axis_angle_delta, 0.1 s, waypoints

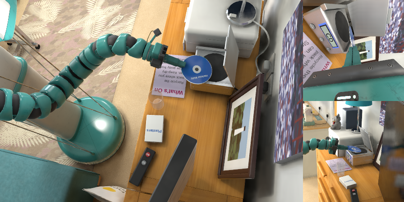R 763 128 1213, 96 -13 -23, 23 -3 97, 0. Camera 871 -332 2122, -20 30 -93, 97 22 -13

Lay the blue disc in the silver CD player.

position: 3.4 1.7 -0.9; rotation: 0.06 0.07 1.00 6.2; gripper: 0.0
